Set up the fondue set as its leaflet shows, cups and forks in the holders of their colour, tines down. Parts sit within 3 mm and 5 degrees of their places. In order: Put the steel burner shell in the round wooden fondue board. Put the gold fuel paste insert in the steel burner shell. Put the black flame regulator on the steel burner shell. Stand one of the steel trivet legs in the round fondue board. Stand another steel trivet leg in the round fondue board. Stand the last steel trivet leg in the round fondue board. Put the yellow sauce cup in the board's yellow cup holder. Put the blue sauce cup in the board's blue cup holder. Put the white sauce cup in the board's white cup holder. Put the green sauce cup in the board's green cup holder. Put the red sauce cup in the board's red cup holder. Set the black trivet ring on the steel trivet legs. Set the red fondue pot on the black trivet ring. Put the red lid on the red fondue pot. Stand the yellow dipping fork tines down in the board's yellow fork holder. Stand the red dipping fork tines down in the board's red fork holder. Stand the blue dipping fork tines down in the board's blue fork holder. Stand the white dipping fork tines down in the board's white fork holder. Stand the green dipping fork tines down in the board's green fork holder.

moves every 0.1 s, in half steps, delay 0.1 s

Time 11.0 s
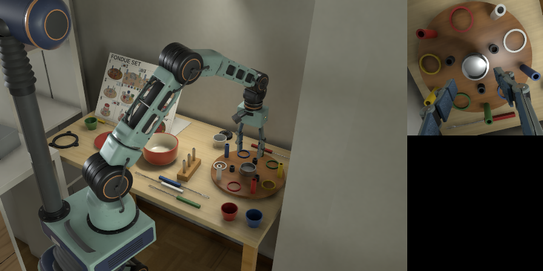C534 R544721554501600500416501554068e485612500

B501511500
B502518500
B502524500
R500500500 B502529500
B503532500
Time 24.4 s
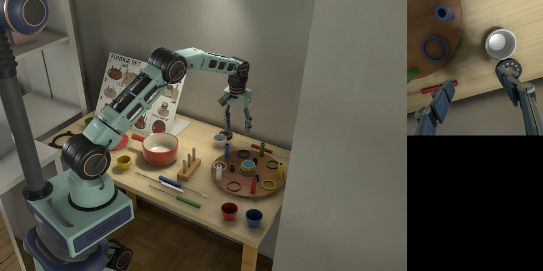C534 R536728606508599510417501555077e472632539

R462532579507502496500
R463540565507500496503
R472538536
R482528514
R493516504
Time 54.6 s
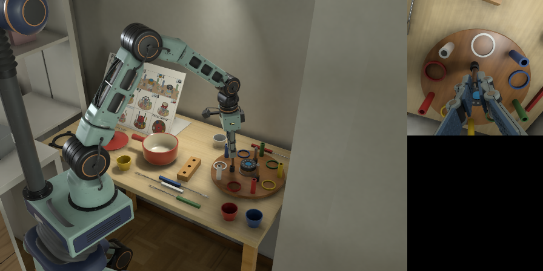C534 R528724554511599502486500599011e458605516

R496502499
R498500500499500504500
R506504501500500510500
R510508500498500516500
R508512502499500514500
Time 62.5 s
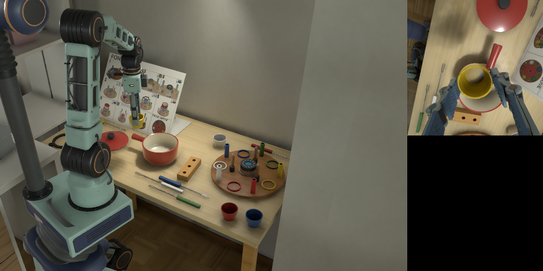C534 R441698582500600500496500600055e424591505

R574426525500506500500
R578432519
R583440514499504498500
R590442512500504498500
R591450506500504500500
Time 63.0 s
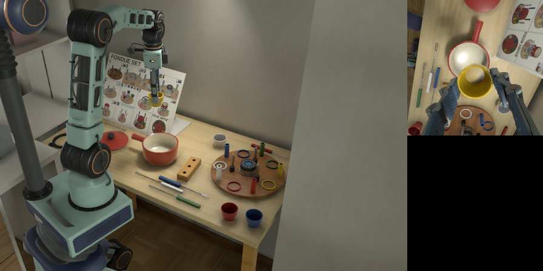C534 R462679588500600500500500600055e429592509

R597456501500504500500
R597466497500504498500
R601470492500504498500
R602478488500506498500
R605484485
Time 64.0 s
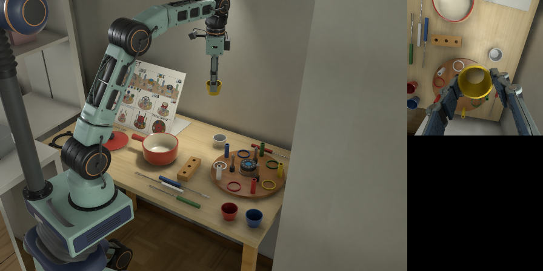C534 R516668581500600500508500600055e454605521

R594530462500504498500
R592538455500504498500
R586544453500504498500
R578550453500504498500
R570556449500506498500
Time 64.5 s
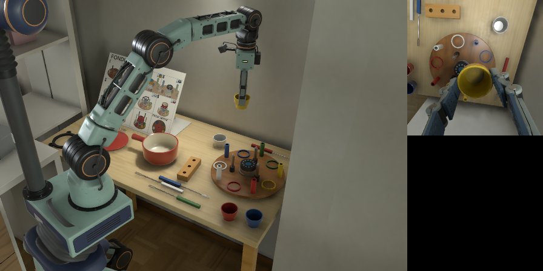C534 R541677569500600500512500599055e468614521

R565562446
R559568447500504498500
R549574444500504500500
R541578444500504500500
R534580445500504498500
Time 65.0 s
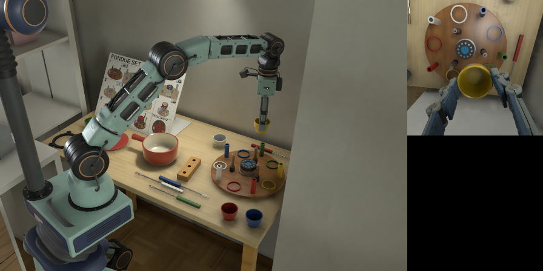C534 R556696555500600500516500599055e478620517

R526584445499506498500
R518584445
R512586445500504500500
R505584448e518510476
R499580452500502498500
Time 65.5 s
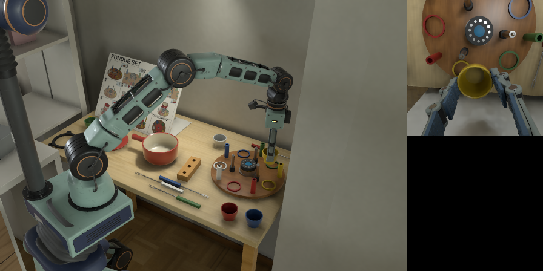C534 R562719539500600499520501598055e483624512

R496560466500502498500
R497538479
R499518487
hold
hold
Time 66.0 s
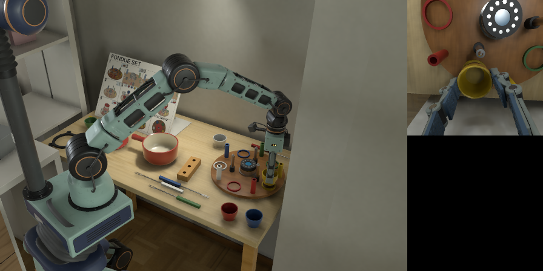C534 R562731533501600500521500598055e484624510

hold
R500506502497500495500
R498512501497500489500
R498512501
R498508500
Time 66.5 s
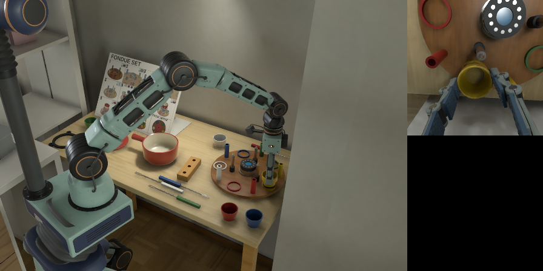C534 R561733533506600498521501598055e482623512

hold
R498504501
hold
R498502501
R500502500501500504500
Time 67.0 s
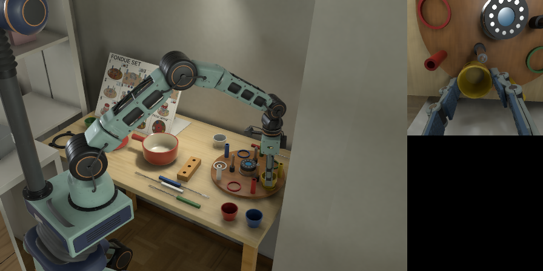C534 R561734533506600498521500598055e483623512

R502504499502500507500
R504508499502500509500
R502510499502500507500
hold
R500502500
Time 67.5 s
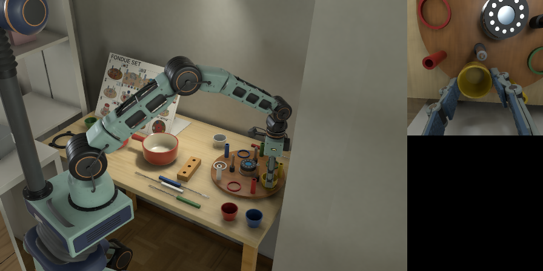C534 R561736533500600500521500598055e486626511

hold
hold
R500502500500500500511
hold
hold
hold
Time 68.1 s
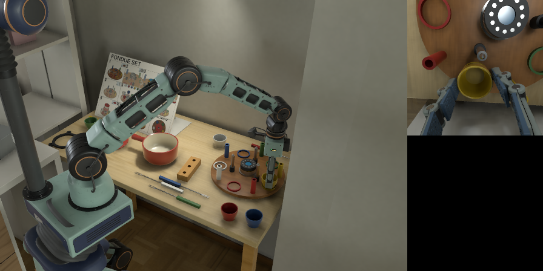C534 R561736533500600500521500598066e486627511

hold
hold
R500484500
R498466500
R487446493500498500500
R475432484500496500503
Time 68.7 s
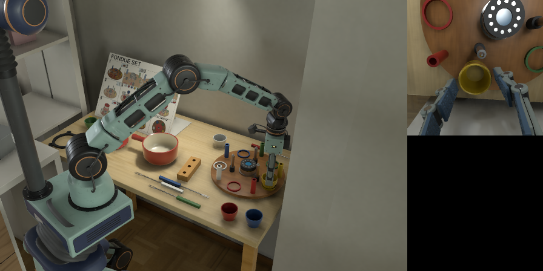C534 R560729532500600500520500598066e483623510

R463424466500494500500
R457428450500494502506
R455446433498494501500
R454466421498494501503
R456488411500494502500
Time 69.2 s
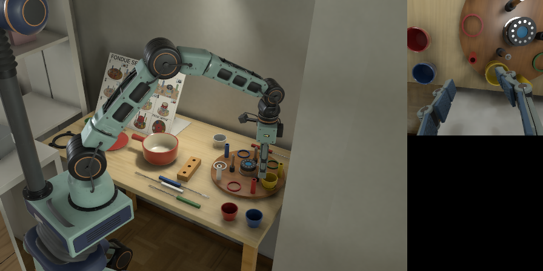C534 R549713518501600500515500599076e470608501

R465508409500494502500
R472532413500494502500
R479550419500494502500
R492562434500494500500
R500566449498494500503
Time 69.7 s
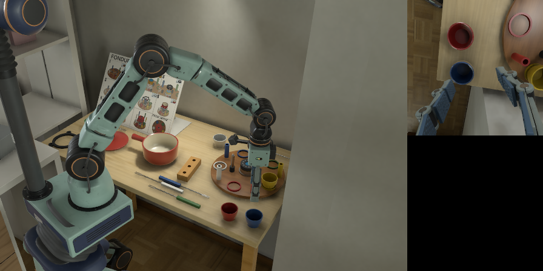C534 R542723495500600500509500600076e469605492

R502556466
R503540480
R502520492500498500500
hold
hold
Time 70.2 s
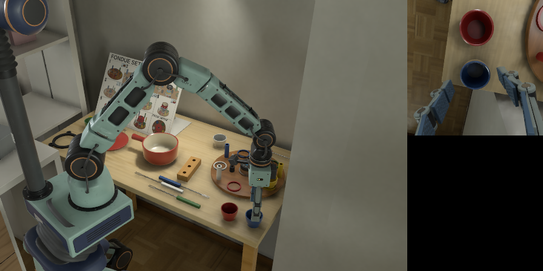C534 R543732490500600500506500600079e473608491

hold
R500510500
R500520500
R500530500
R500532500
R500528500
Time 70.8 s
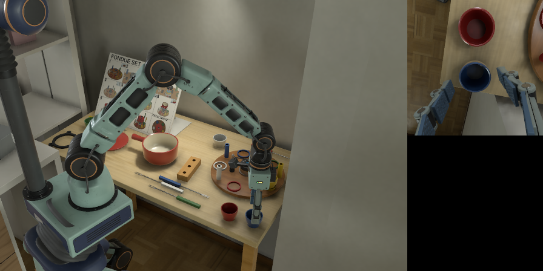C534 R543736490500600500506500600079e476611491

R500520500
R502510500
hold
hold
R498500500500502500467
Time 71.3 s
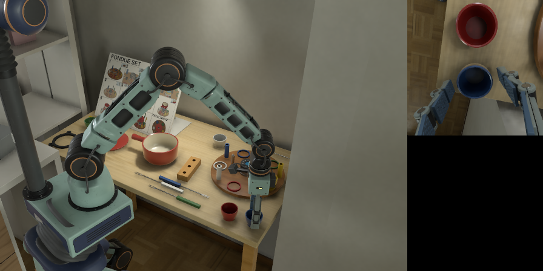C534 R543740490500600500506500600079e477612491

hold
hold
hold
hold
hold
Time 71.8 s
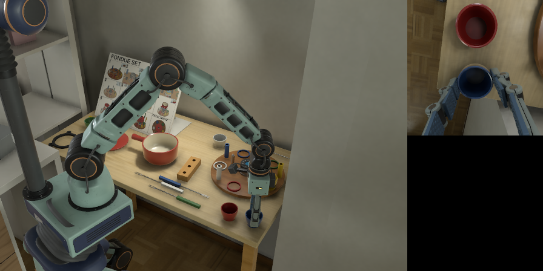C534 R543740490500600500507500600056e477612491

hold
hold
R499482506
R495464511
R490440524
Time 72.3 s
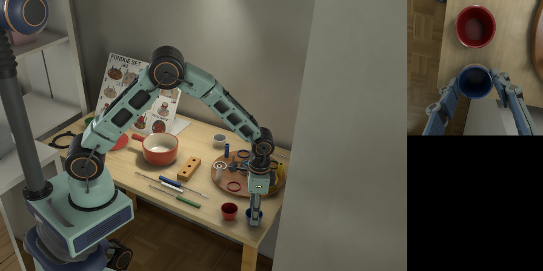C534 R543736491500600500507500600055e475610491

R486424542500498500500
R485420560
R486426575
R489436586
R491446593
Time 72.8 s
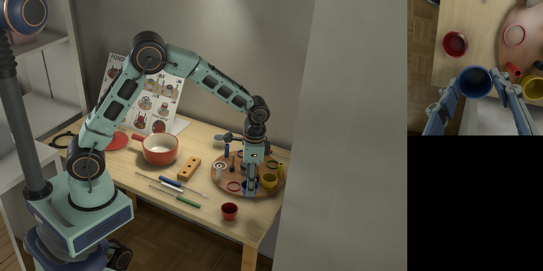C534 R539717508501600499507500600055e464602497

R492458599500498502500
R495468604
R496480608
R498490609
R502500610502498499500
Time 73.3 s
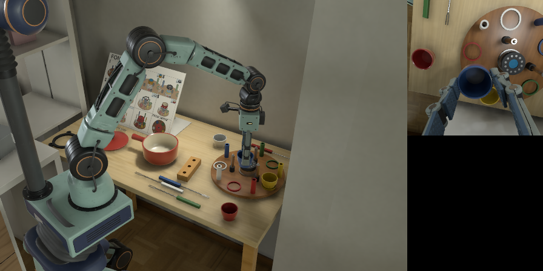C534 R537709536500600499506501600055e463604507

R504508610
R504520608
R507530603e532544547
R510542599500498500500
R512552592
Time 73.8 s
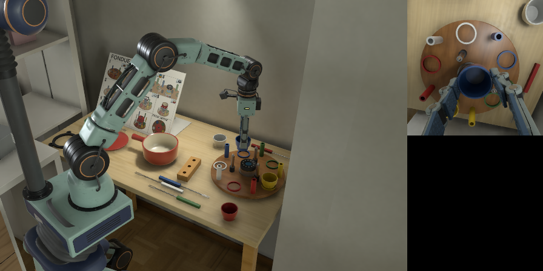C534 R539715565499600498504502600055e470615521

R515564582
R517568564
R516558543
R511540523
R506520510
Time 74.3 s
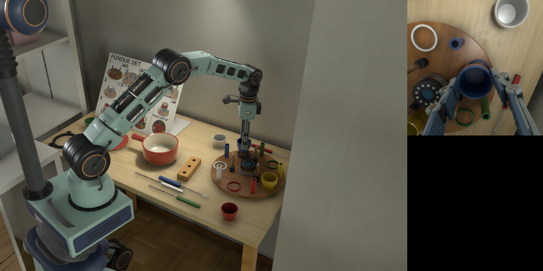C534 R543730580500600499504501600055e477630532

hold
hold
hold
R500500500
hold
R500504500501500496500
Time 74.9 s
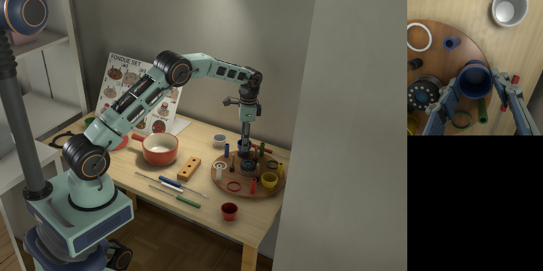C534 R543731581500600499504501600055e477631532

R498510500500500490500
R496510499501500488500
R498508500500500494500
R500506500
hold
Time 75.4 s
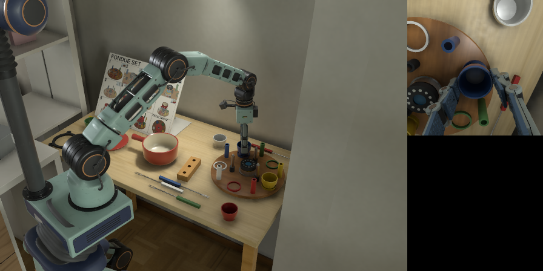C534 R543734581506600499504501600055e475628532

R498502500
R496502499
R498504500500500502500
R502502500500500506500
R504504501500500508500
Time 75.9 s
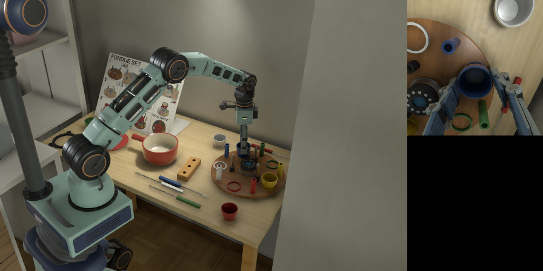C534 R542734581504600499504501600055e476629532

R504508499500500508500
R502510499
R502506499
R500502500500500500500
hold
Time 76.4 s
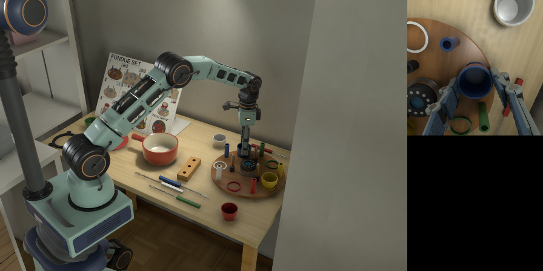C534 R543736580500600499504501600055e478632532

R500502500
R500502500500500500511
hold
hold
hold
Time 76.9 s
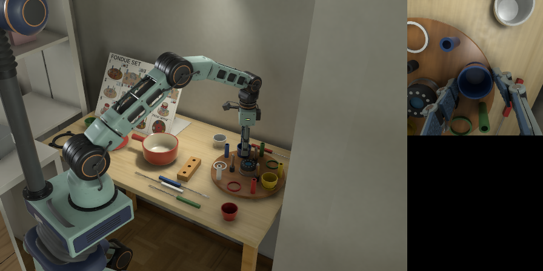C534 R543736580500600499504501600066e478632532

hold
hold
R500486500
R497470503500498500500
R489452512500494500500
R475444525500488500505
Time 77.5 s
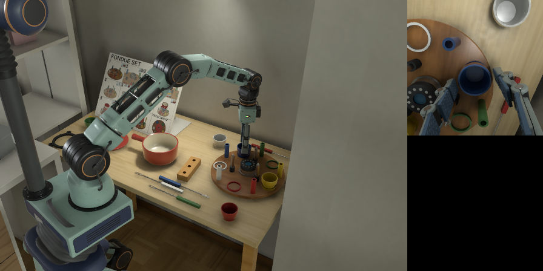C534 R542730581500600499502501600066e477630532

R459450541500482500500
R443464556500478500510
R435488564500478500500
R435508564500478500500
R440528557500478500500
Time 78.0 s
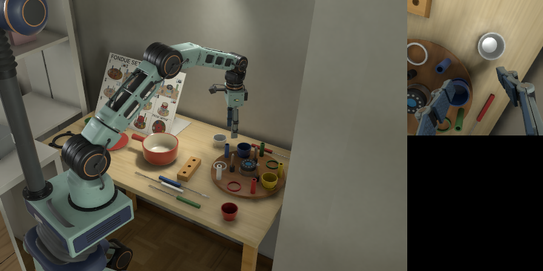C534 R527723596501600500483500598077e469626536

R453540546500482500500
R472540528500488500500
R484532515500492500500
R495516505
hold
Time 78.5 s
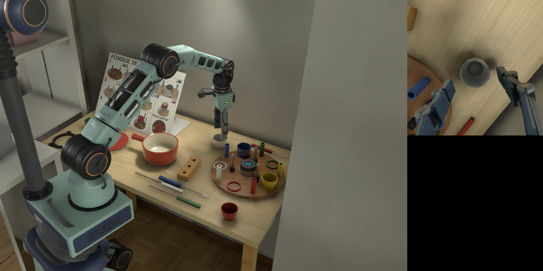C534 R520732603501600499472501596077e467629541

hold
R500500500
R500502500
R500508500
R500518500
R500530500
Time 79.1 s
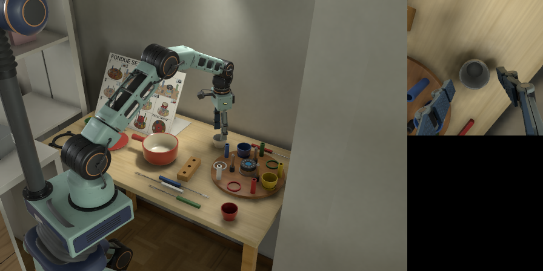C534 R520734603501600500472501596077e468629541

R498536500
R498528500
R500518500502500500500
hold
hold
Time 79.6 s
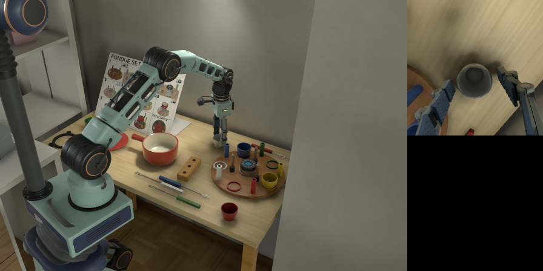C534 R520740603500600500472500596077e469632542

R500500500
R500500500500500500469
hold
hold
hold
hold
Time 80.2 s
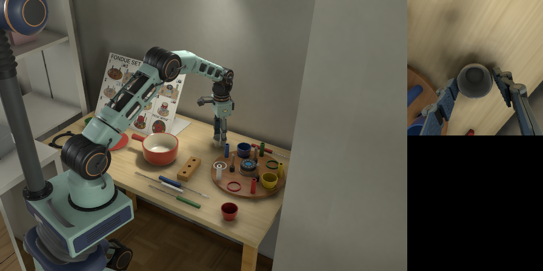C534 R520740603501600500472500596055e469632542

hold
hold
hold
R499486498
R494470492
R486448480
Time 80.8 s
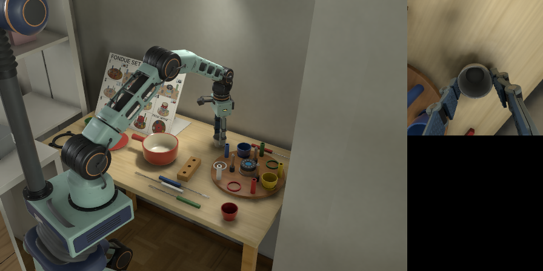C534 R519737602501600500472500596054e468630541

R480436466
R476434447
R479442429498498501500
R486456414
R493472405
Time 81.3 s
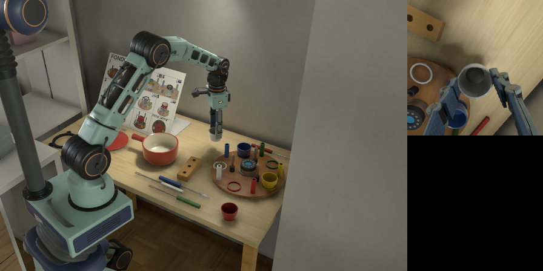C534 R514722587501600500472500596054e460613528

R499496403
R507514407
R515534415
R520542435500498500500
R519542457
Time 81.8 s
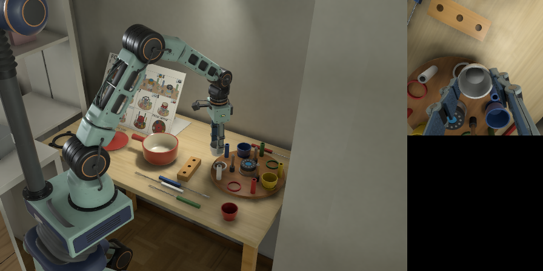C534 R516727563500600500471500596054e460607517

R514532477
R509518490
hold
hold
hold
R498506501501500494500
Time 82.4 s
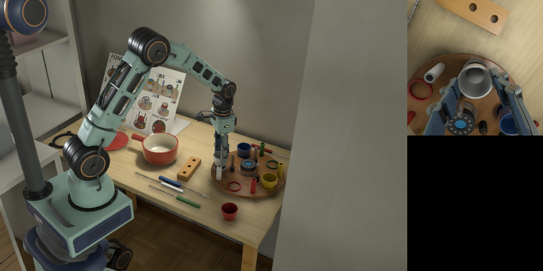C534 R518731560501600500471500596054e463608517

R496512501503500488500
R498512500502500490500
R500508500
hold
R498502500
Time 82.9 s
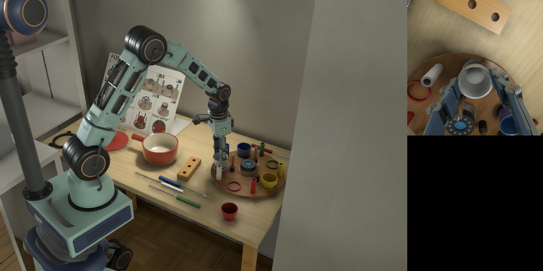C534 R518734560506600502471500596054e461607518

R496502499
hold
R500502500499500504500
R504504501498500508500e521510497
R504508501498500508500
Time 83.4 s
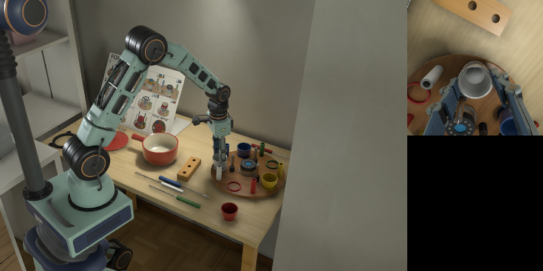C534 R518734560504600501471500596054e463608518

R504510501498500508500
hold
hold
hold
R500502500500500500512
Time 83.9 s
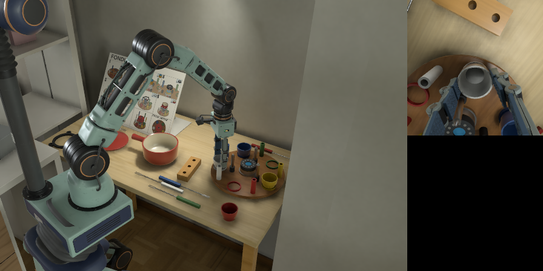C534 R518735560500600500471500596054e465610518

hold
hold
hold
hold
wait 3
R500484500
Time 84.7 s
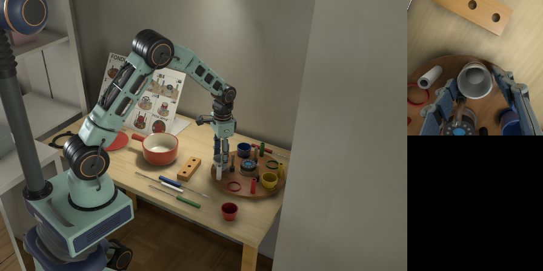C534 R518736560500600500471500596066e465610518

R495466503
R474452514500496498500
R448452528501490496500
R426460539501488496500
R414472547500488498500
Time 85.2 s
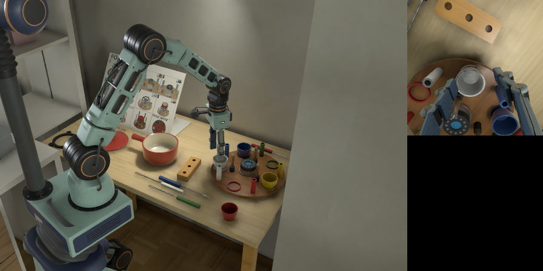C534 R510726565502600501466500594066e455603516

R407480549500486498500
R405484551501486496503
R405488549501488496500
R407492549502488499500
R405492551502486499500
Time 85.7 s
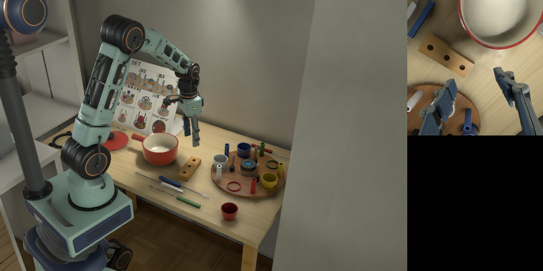C534 R486721578506600502455500590069e443598517

R405492551500486498500
R405494551503486497500
R407498549503486497504
R405498551502488499500
R407498551502488499504
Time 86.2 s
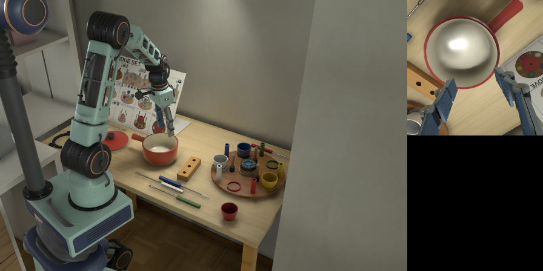C534 R460719591508600505444501583073e434597521

R403500550502486499500
R403500550503486497500
R405500553503486497500
R405502551502486499503
R407504549504488499500
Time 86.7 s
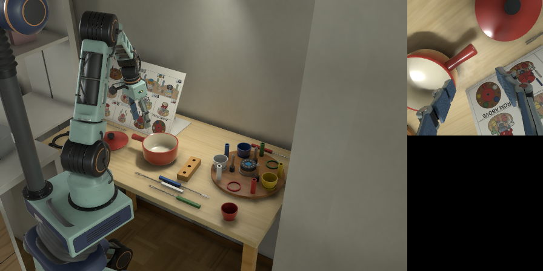C534 R434719605510599508434501575076e426600529

R407506549504488499500
R405506551505486497500
R405508551505486497500
R407510549504486499500e471530540
R407512551504486499500e471534542
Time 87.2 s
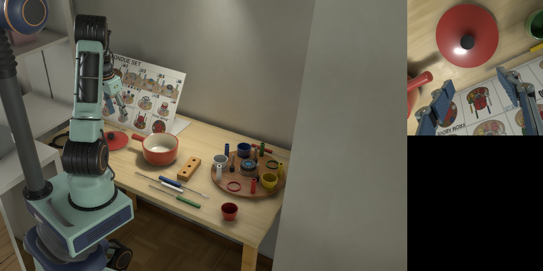C534 R408721619512599512425500567077e417607539

R407514549504488499500
R405518549504488499500
R415524545505488497500
R424528541504488499500
R445530530
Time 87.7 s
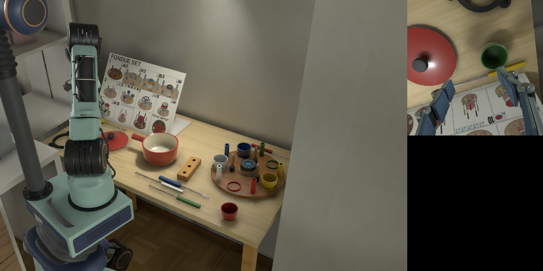C534 R384726632512598516418501558077e406618551

R469528517
R488518507
hold
hold
hold
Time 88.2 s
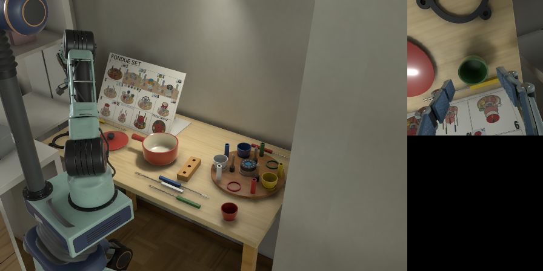C534 R377731635511598517417500556077e403621553

R500508500
R502518500
R502530500500498498500
R500536500
R498532500500500500500
